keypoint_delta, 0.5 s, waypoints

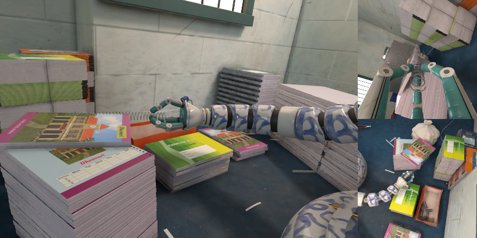R -56 237 692, -98 0 -21, 2 99 -10, 19, tips 0 -17 145, 15 9 146, -16 9 146. Camera 480, 3 33 94, 100 -9 0

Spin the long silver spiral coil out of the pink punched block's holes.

R502500501505527476495475524t500506498i490494495m510494495
